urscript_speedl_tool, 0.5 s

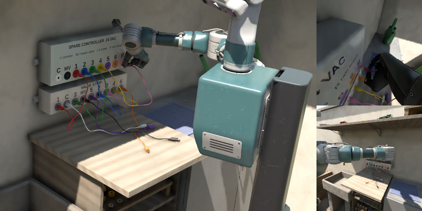R -57 654 1958, -34 89 31, 66 0 75, 1, tips 18 36 106, 19 58 108, 7 46 62, -10 44 56, -22 42 50. Base. Camera 864, 3 38 92, 100 -9 0

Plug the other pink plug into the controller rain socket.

speedl(in_tool([0.015, -0.001, 0.007, -0.01, -0.12, 0.05]), a=5)
rq_move(255)
set_thumb([0.000, 0.000, 0.000])
set_index([0.000, 0.000, 0.000])
set_middle([0.000, 0.000, 0.000])
set_ring([0.000, 0.000, 0.000])
set_little([0.000, 0.000, 0.000])
set_base([0.000, 0.000, 0.000])
